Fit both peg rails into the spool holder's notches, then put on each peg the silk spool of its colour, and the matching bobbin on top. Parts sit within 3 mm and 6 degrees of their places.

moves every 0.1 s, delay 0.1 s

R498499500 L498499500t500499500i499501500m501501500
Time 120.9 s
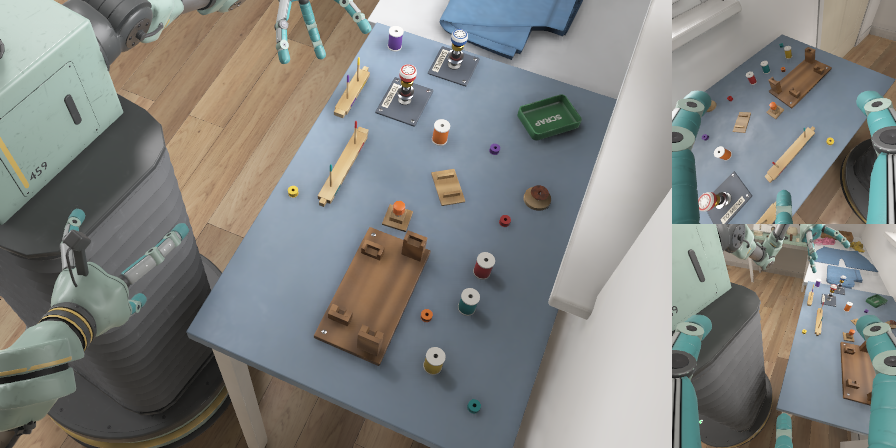C558 R435708370520545587584539461142t500418647i571541647m429541647e378734305 L496724482536558427423473441142t500582647i571459647m429459647e445748549

L501501497500497504500t500491500i492505500m508505500
L504506492501493510500t500488500i490506500m510506500
L507510487502490515500t500489500i490505500m510506500
L509512485503487519500t500492500i490505500m510505500
L509512485503486520500t500494500i490505500m510505500
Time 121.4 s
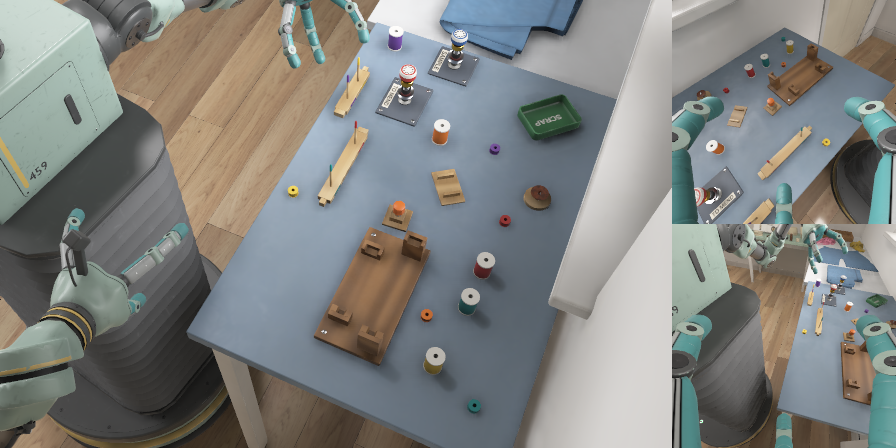C558 R434708370520545587584539461142t500418647i571541647m429541647e378734305 L498727479534562430430467436123t500570647i560465647m440466647e447747549

L509511486503484520500t500495500i490506500m510505500
L508511486503484519500t500495500i491506500m509506500
L508512487503483519500t500493500i490506500m510506500
L506513488503483518500t500492500i490506500m510506500
L505514490503483518500t500491500i490506500m510506500
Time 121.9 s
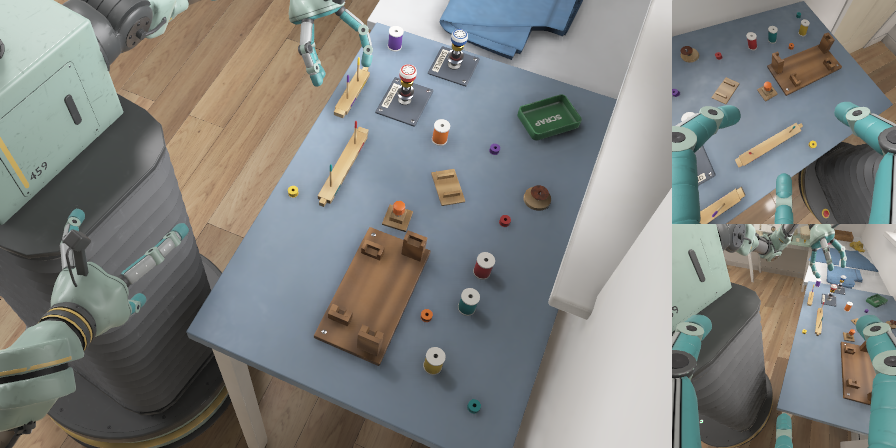C558 R434708370520545587583539461142t500418647i571541647m429541647e378734305 L502733474529574440459453422091t500559647i544475647m456475647e455737550

L504514492504482517500t500492500i496502500m504502500
L503515494504482517500t500492500i496503500m504503500
L502515495504481517500t500492500i497502500m503502500
L502516496504481516500t500499500i499501500m501501500
L501516496505481516500t500492499i487507497m513507497
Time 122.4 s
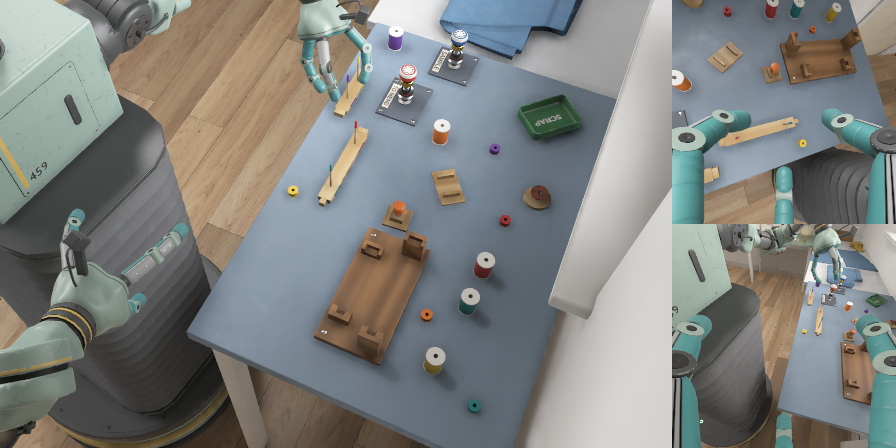C558 R434708370520545587583539461142t500418647i571541647m429541647e378734305 L503738471525583449487451414073t500548647i538479647m462479647e459732550

L501516497505481515500t500496500i499500500m501500500
L501516497506480515500t500495500e514481497
L500516497506480514500i505497501m495497501
L500516497506479513500
L500516497506479513500
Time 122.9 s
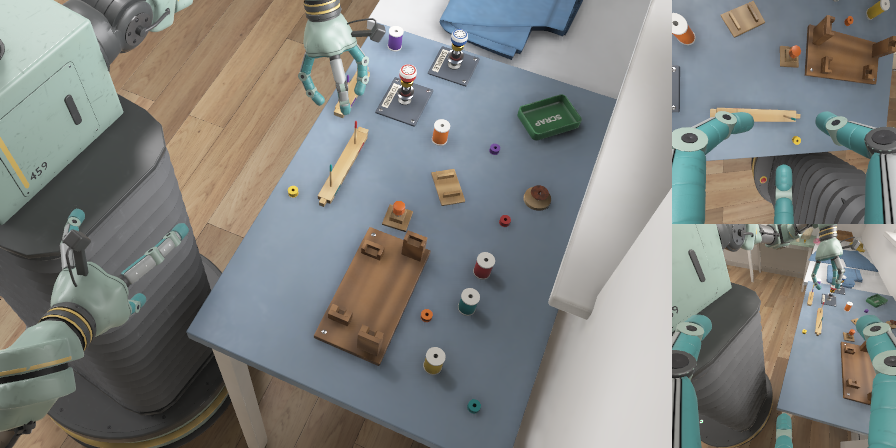C558 R434708370520545587583539461142t500418647i571541647m429541647e378734305 L504746470519590461519458411068t500542647i536479647m464479647e464725549

L500516498506479512500
L500517498506479512500
L500517499507478511500e514481493
L500517500507478510500
L500518500508478510500
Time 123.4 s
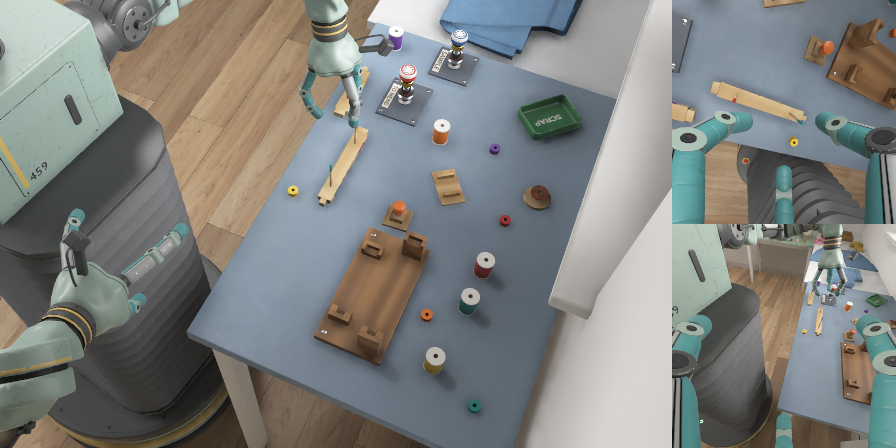C558 R434708370520545587584539461142t500418647i571541647m429541647e378734305 L505753470512596475552472419068t500542647i536479647m464479647e470715546

R499499500 L499518499508478509500
L499519498508478509500
L499519498509477508500
L499520498509477508500
L499521498509477507500
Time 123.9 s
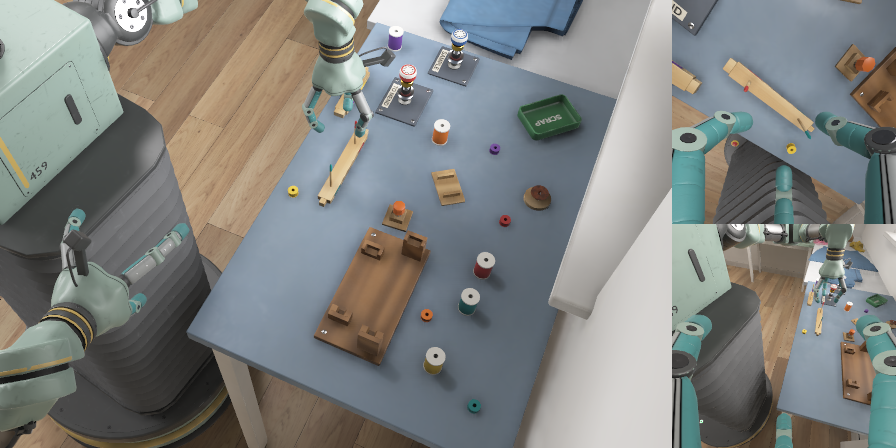C558 R435708370520545587583539461142t500418647i571541647m429541647e378734305 L505760470506599487574487435068t500542647i536479647m464479647e475720541

L499522499509478506500
L499524499509480505500e511512483
L498520500507484504500e509507486
hold
L498505500
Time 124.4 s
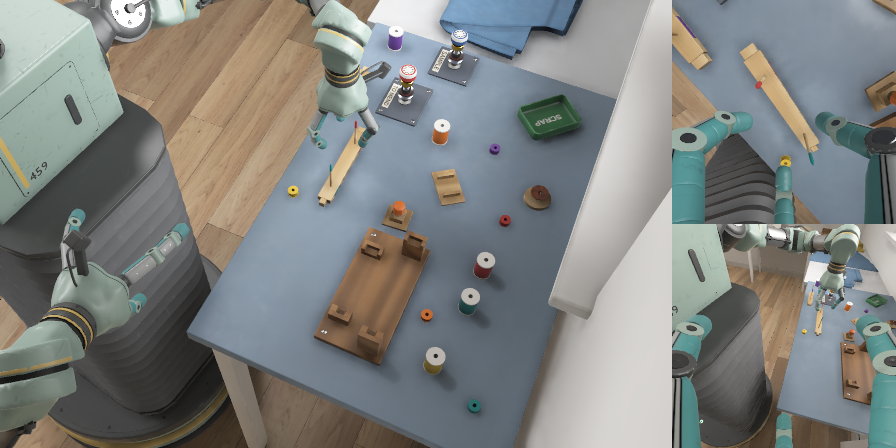C558 R435708370520545587583539461142t500418647i571541647m429541647e378734305 L505769469500600499590499456068t500542647i536479647m464479647e479725534

hold
hold
L499499500
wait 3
L498497501
hold
hold
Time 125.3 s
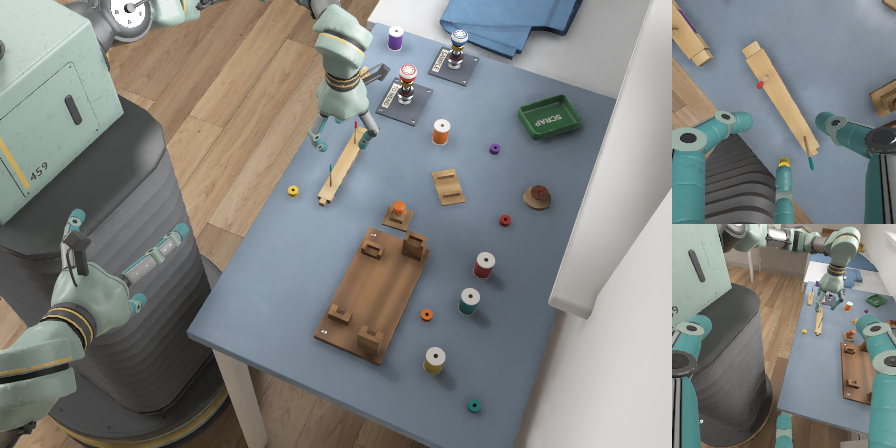C558 R435708370520545587584539461142t500418647i571541647m429541647e378734305 L505770469500600500591500458068t500542647i536479647m464479647e480726534

hold
hold
L498515499t500495500i496503500m504503500
L497531498
L497547498t500495500i496503500m504503500
L497552498t500493498i491505498m509505498
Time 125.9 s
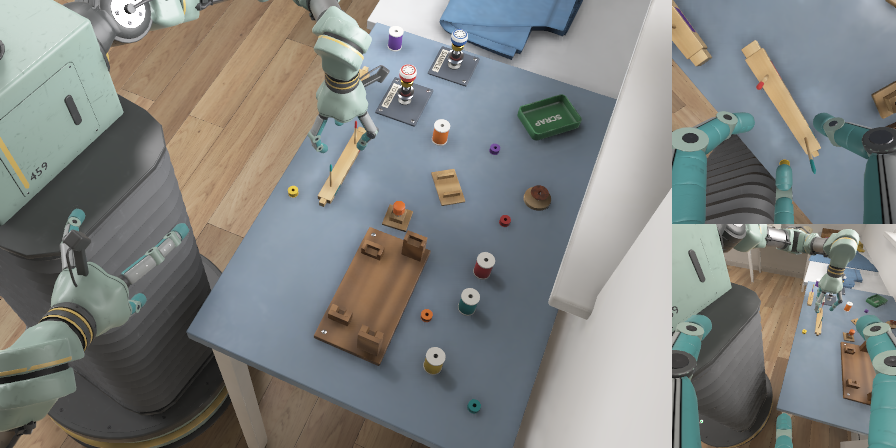C558 R435708370520545587584539461142t500418647i571541647m429541647e378734305 L504773469500600500591500458062t500539647i534481647m466481647e479727534

L498545499t500499500i499500500m501500500
L498533500
L499521500
L499513500i501499500m499499500
L499507500
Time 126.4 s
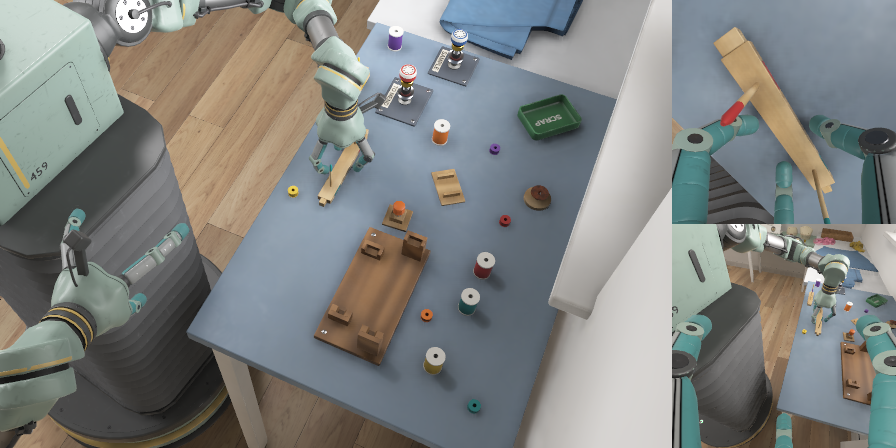C558 R435708370520545587583539461142t500418647i571541647m429541647e378734305 L504789469500600500591500458057t500536647i531482647m469482647e476735534

L499503500
hold
hold
Lt500495499i497502500m503502500
L499499500t500487499i490506500m510506500
Lt500488500
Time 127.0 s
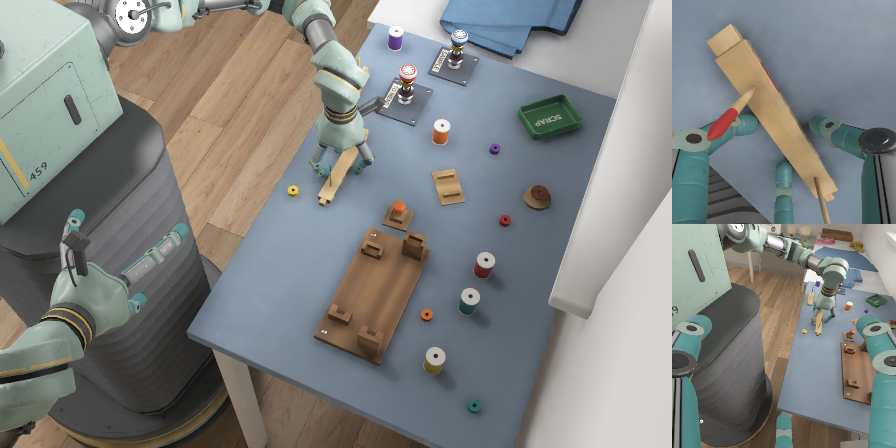C558 R434708370520545587584539461142t500418647i571541647m429541647e378734305 L504791469500600500591500458056t500536647i532482646m469482646e476735534

Lt500490500i490506500m510506500
Lt500501500i496503500m499500500
Li496503500
L498498500t500496499i498502499m503503499
L498495500t500491497i494504497m509506497
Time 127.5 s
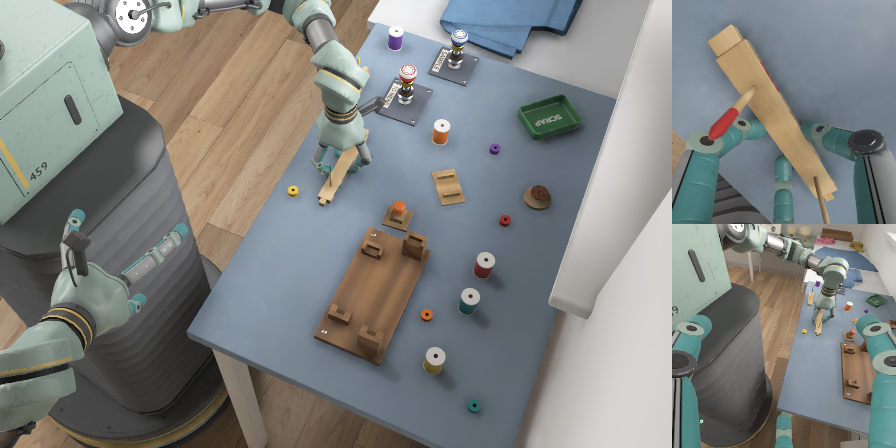C558 R435708370520545587584539461142t500418647i571541647m429541647e378734305 L504791469500600500591500458040t500528647i523486647m475485647e476735534

L498488500t500489497i493505497m511506497
L499478498m507506497
L502465489i496506498m503506498
L505456478501500499500t500492497i497507498e524486477
L510455462i498507498e534483463
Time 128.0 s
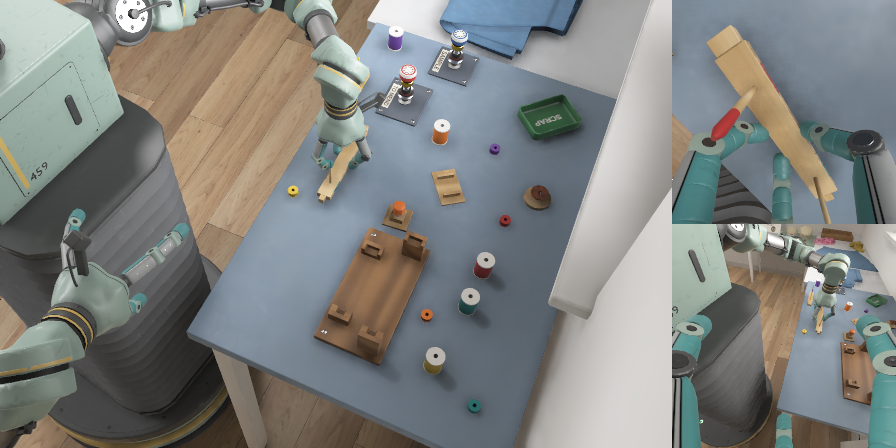C558 R435708370520545587584539461142t500418647i571541647m429541647e378734305 L504785468500600500591500458032t500526647i519486646m481487645e479732532

L514460450m501507498e539481453
L517468441e541478443
L518475436500500499500e538478440
L518481434500500498500i499507499m500506499e534479436
L518485433e529483434
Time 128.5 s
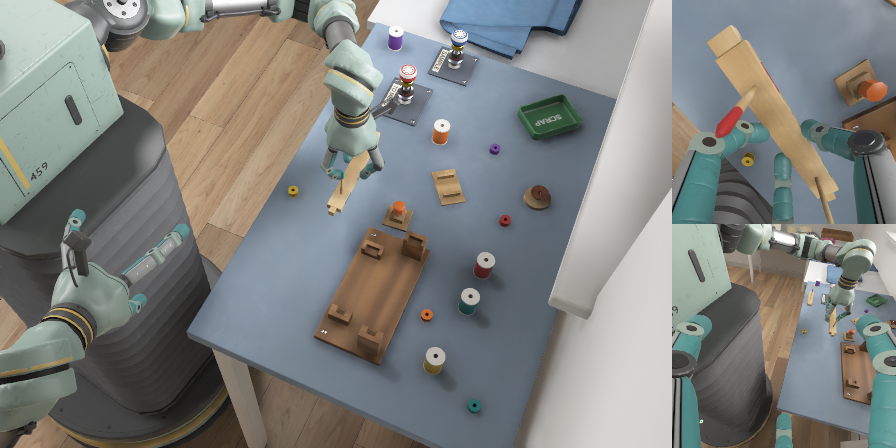C558 R435708370520545587583539461142t500418647i571541647m429541647e378734305 L509773450500600501591500458032t500527647i519487645m481488645e491726517

L518488432500500498500e525483432
L519490432500500498500e521483429
L519491431
L519493432500500498500
L518495432500500498500e507485427
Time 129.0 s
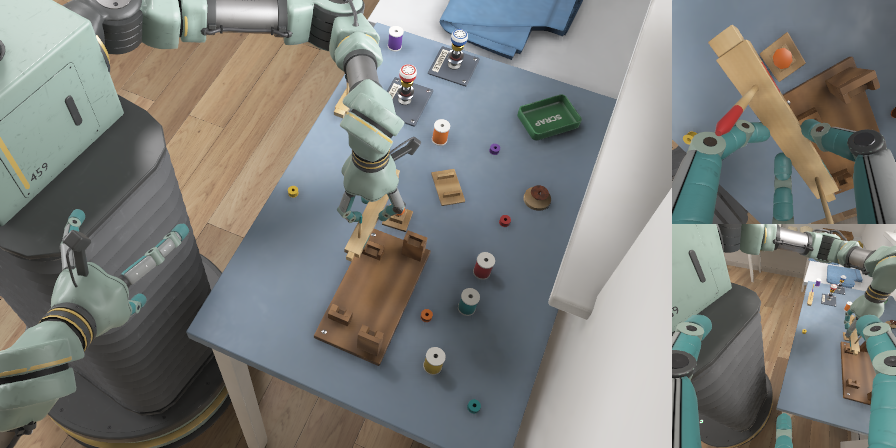C558 R435708370520545587583539461142t500418647i571541647m429541647e378734305 L517769424502600501591499458032t500527647i519488646m481488645e500720492

L518497433e502487427
L516501440500500498500
L513504450
L509505467
hold
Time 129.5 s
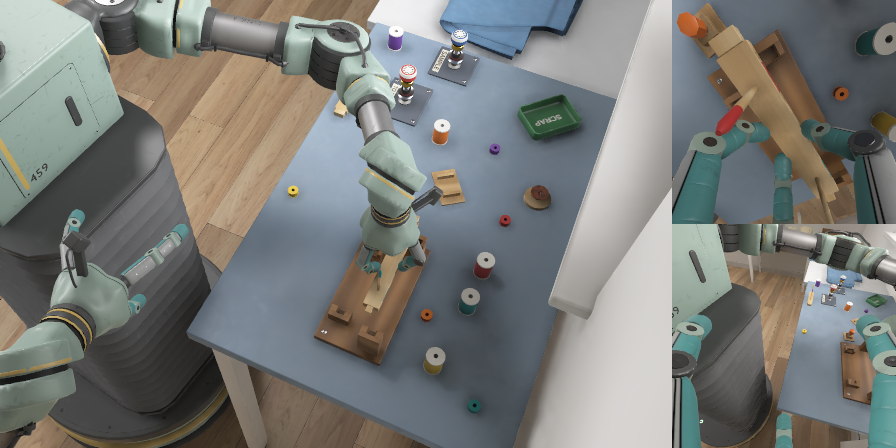C558 R434708370520545587584539461142t500418647i571541647m429541647e378734305 L525769398504600502591498458032t500527647i519488646m481488645e501715463

hold
hold
hold
hold
L498503502
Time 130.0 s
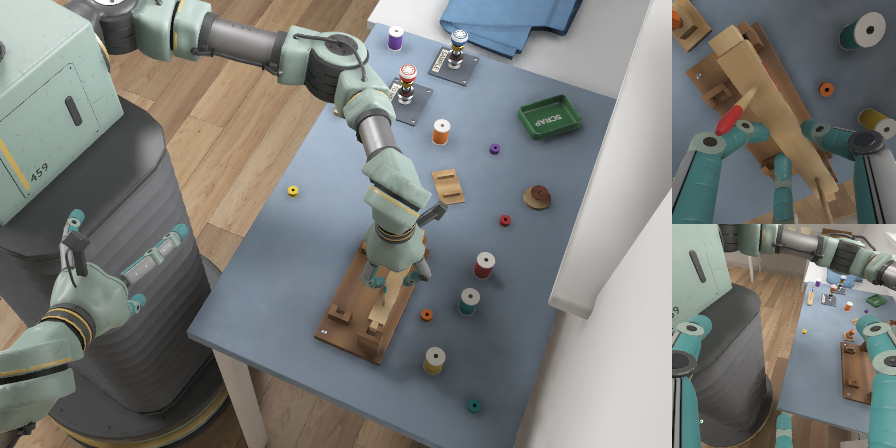C558 R434708370520545587584539461142t500418647i571541647m429541647e378734305 L526770395504600502591497458032t500527647i519488646m481488645e501716461

L497508503500500499500
L497511503
L498512502
L499509500
L499505499
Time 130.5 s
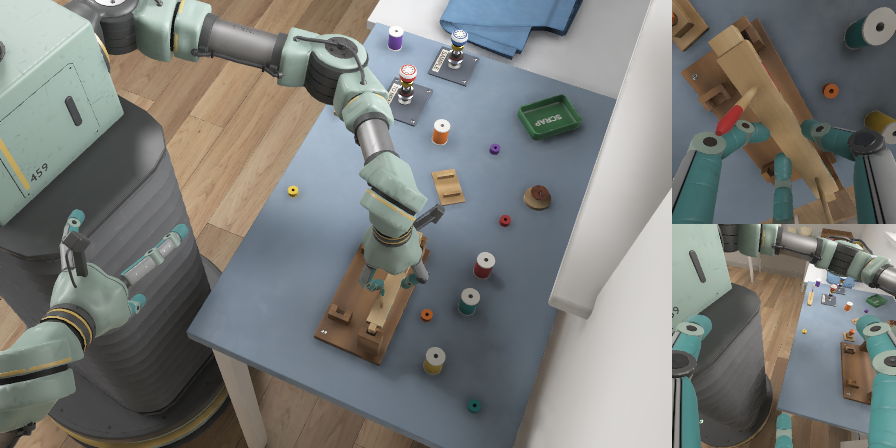C558 R434708370520545587584539461142t500418647i571541647m429541647e378734305 L525773396505600502591496458032t500527647i519488646m481488645e501718462

L498502498e499498495
Le500496494
L498501499
L499504500
L499505501499500501500
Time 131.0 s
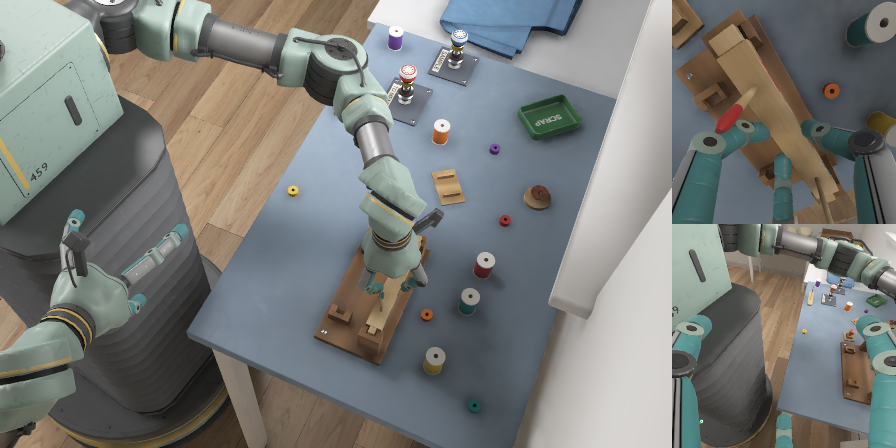C558 R434708370520545587584539461142t500418647i571541647m429541647e378734305 L525775395505600502591496458032t500527647i519488646m481488645e501717461

L499506502497500502500
Li495504497m505504498
hold
hold
hold
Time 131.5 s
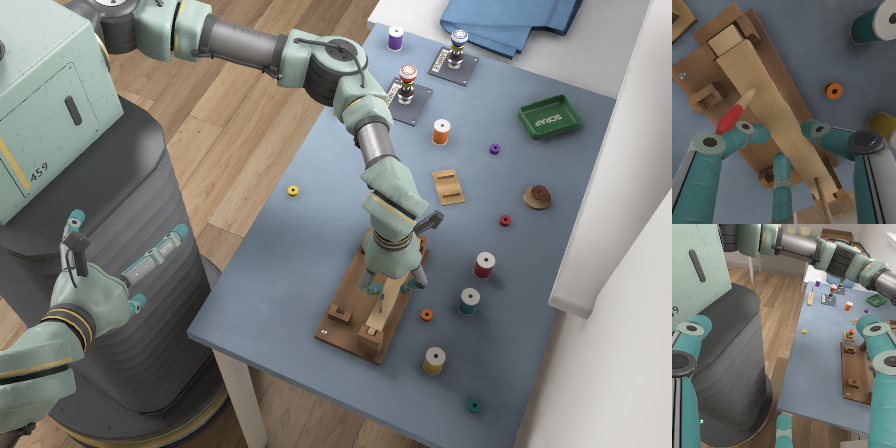C558 R435708370520545587584539461142t500418647i571541647m429541647e378734305 L525777395503600499591497458031t500527647i518487645m483487645e500719463

hold
hold
hold
L499499502
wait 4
L498498501t500493498i499503499m501503499
L498497501t500502499i507499501m493499501
L499496501t500511500i516494502m484494502
L499494501t500514500i518492502m481492502
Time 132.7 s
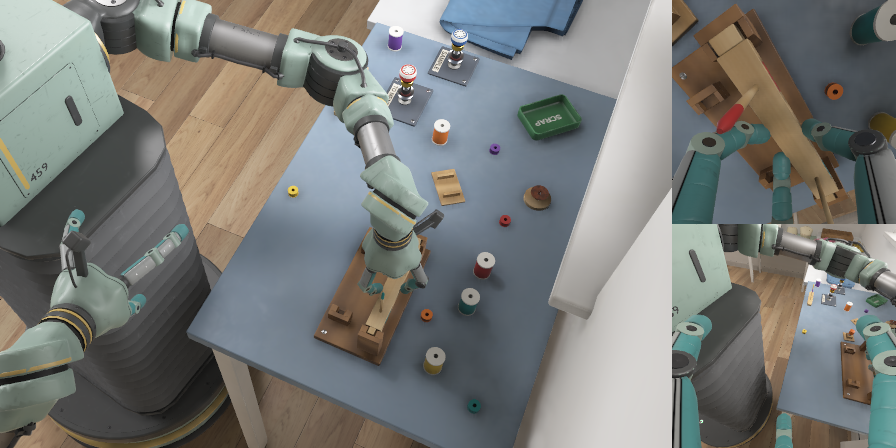C558 R435708370520545587584539461142t500418647i571541647m429541647e378734305 L525777395503600499591497458035t500529647i520487645m481487645e501719463

L499484501t500513500i514493501m485493501
L499472502t500506500m492496500
L498454506
L498442514
L495440530
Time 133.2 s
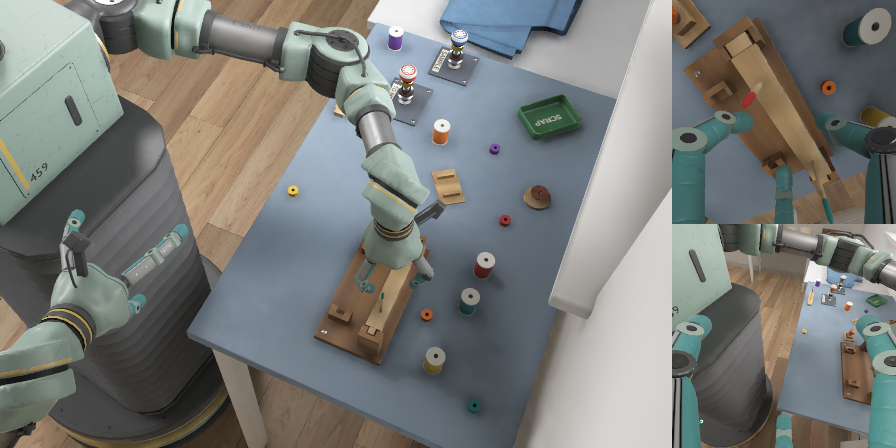C558 R435708370520545587584539461142t500418647i571541647m429541647e378734305 L525768396504600499591496458068t500542647i536479647m464479647e501715463

L493446547
L491460561500500501500
L490472571
L490484575
L489492577
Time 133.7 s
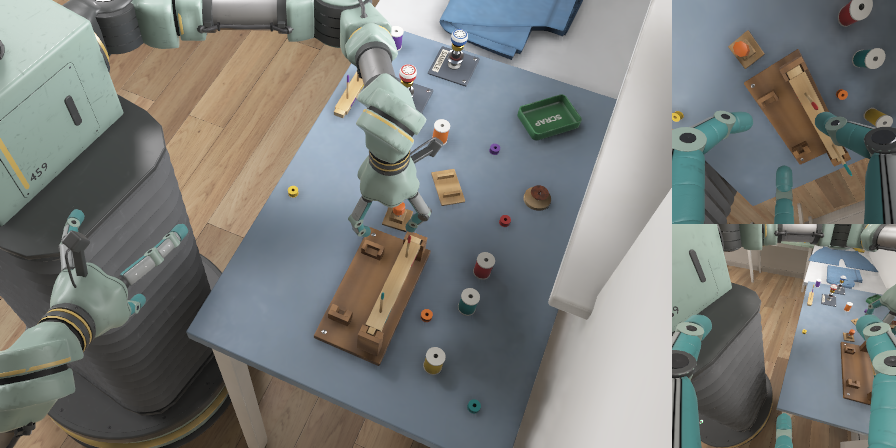C558 R434708370520545587584539461142t500418647i571541647m429541647e378734305 L522750418503600499591496458068t500542647i536479646m463479647e503703486

L489499578501500501500
L488503578
L488505578
L489506577
L489506577500500501500
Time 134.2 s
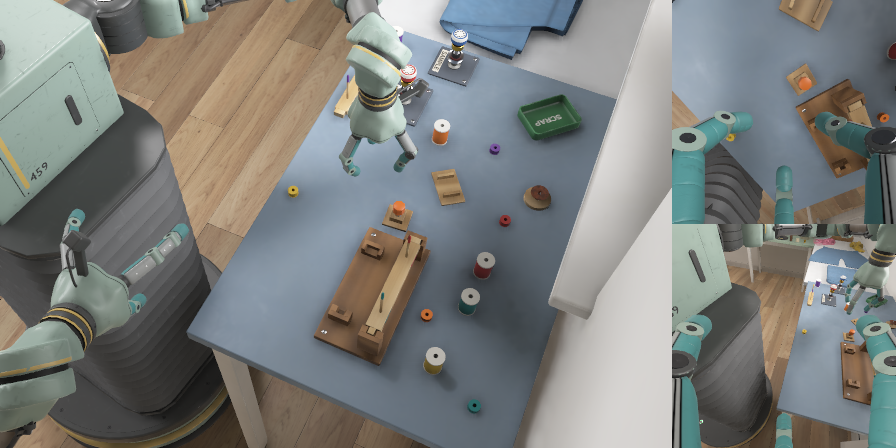C558 R435708370520545587584539461142t500418647i571541647m429541647e378734305 L519751445503600499591497458068t500542647i536479646m463479647e498704509

L489506577
L489506577
L488506577501500501500
L488507577
L488508577501500501500
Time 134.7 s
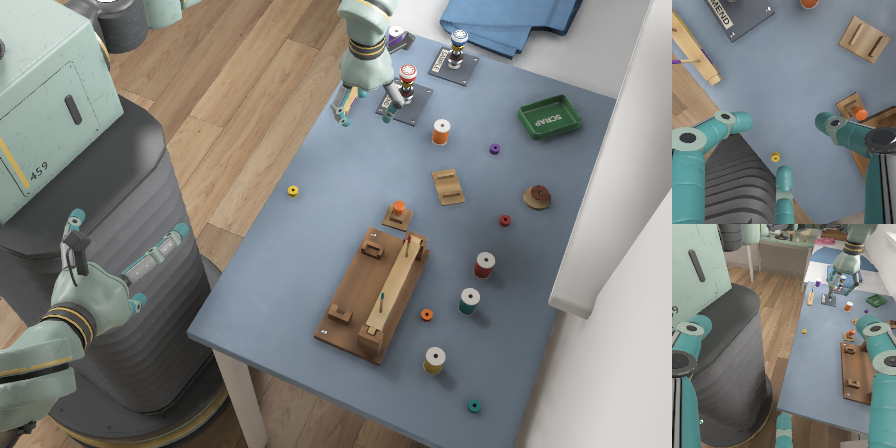C558 R435708370520545587584539461142t500418647i571541647m429541647e378734305 L515754474502600499591498458068t500542647i536479646m463479647e483704535

L489510577
L489512576
L489516575
L489522572
L490529561501500501500
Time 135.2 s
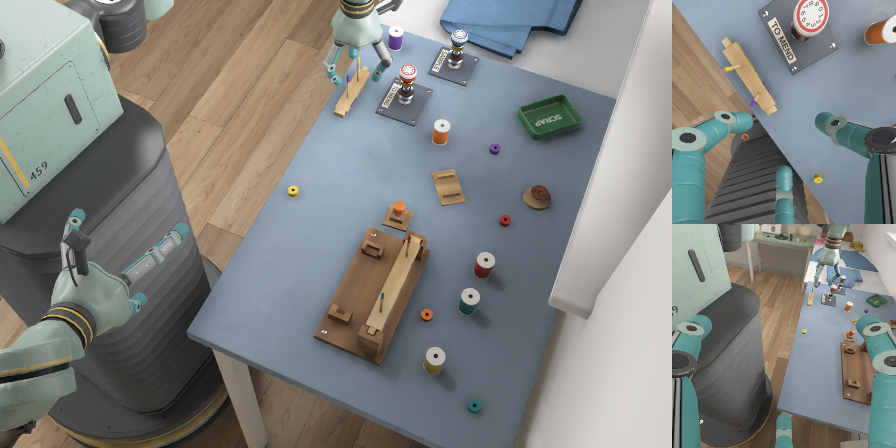C558 R435708370520545587584539461142t500418647i571541647m429541647e378734305 L511759504501600500591499458068t500542647i536479646m463479647e463701553

L492534548
L495527530
hold
hold
L498501501
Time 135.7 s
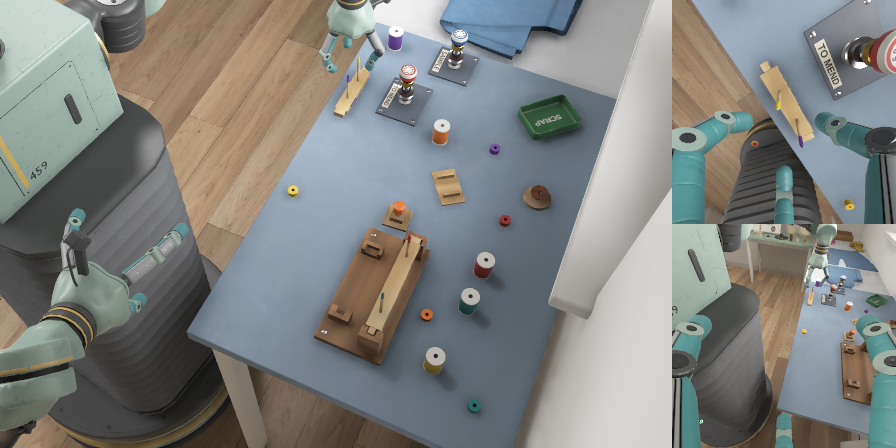C558 R435708370520545587583539461142t500418647i571541647m429541647e378734305 L509769519500600500591500458068t500542647i536479646m463479647e452699559

L498499500
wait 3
L499498499
L499498498
hold
hold
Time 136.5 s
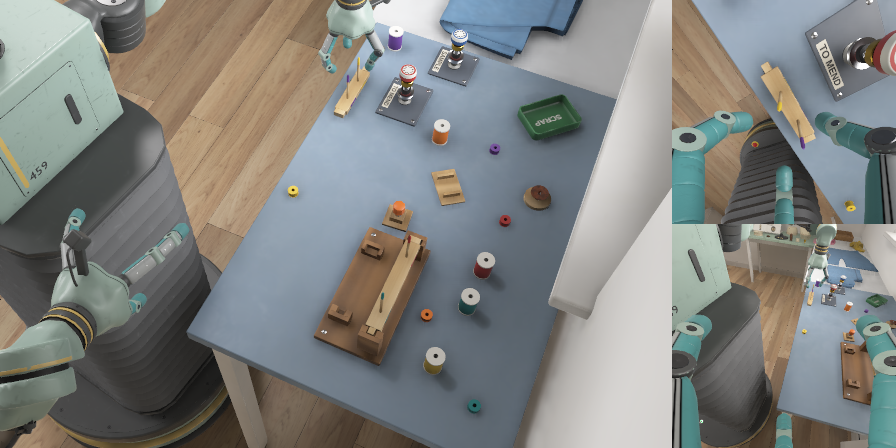C558 R435708370520545587583539461142t500418647i571541647m429541647e378734305 L509770519500600500591500458068t500542647i536479646m463479647e452699559

hold
hold
L500515499t500495500i496502500m504502500
L500532498499499499500
L500548498i496502500m504502500
L500553499t500497499i496502499m504502499
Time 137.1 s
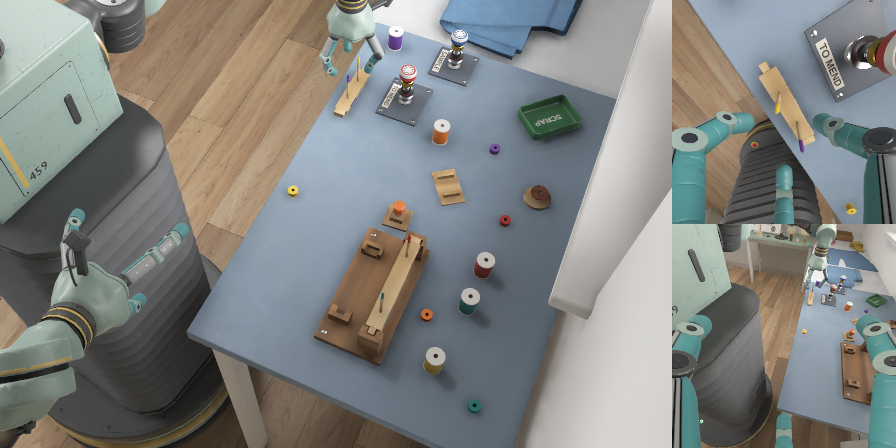C558 R435708370520545587584539461142t500418647i571541647m429541647e378734305 L509773518500600500591500458063t500539647i534480647m466480647e453699559

L499545500500500500500t500493498i492505498m508505498
L499533500t500499500i499501500m501500500
L499520500
L499512500t500503501i503498501m497498501
hold
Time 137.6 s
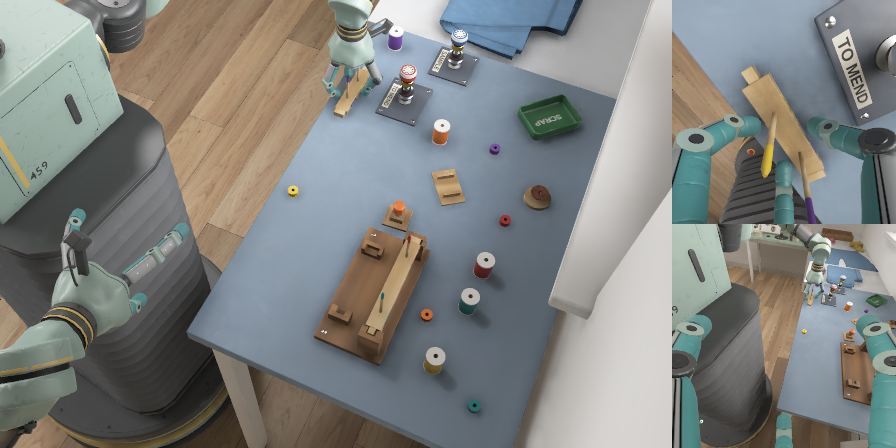C558 R435708370520545587583539461142t500418647i571541647m429541647e378734305 L509790518500600500591500459053t500535646i530483646m470482646e457701556

L498502500
hold
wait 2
Lt500492500i493504500m507504500
L499499500t500488500i490505500m510506500
Lt500488500i490505500
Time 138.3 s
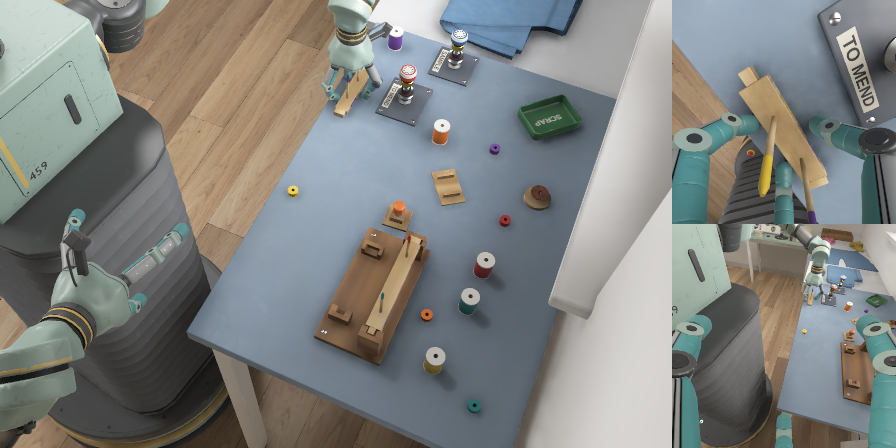C558 R435708370520545587583539461142t500418647i571541647m429541647e378734305 L509791518500600500591500459054t500535647i531482646m469482646e458702556

Lt500499500i499501500m501501500
L499499500t500496498i496503498m504503498
Lt500494497i494505497m506505497
hold
Lt500493498
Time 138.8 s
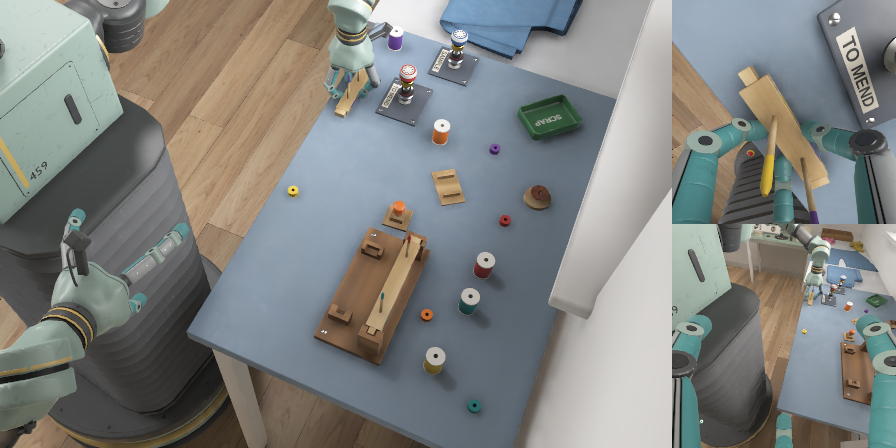C558 R435708370520545587583539461142t500418647i571541647m429541647e378734305 L509791518500600500591500459035t500527646i521486645m479486645e458702556

Li497504499m503504499
Li498505499
Li499505499m502505499
L499496500
L499490499500501500500e499502501
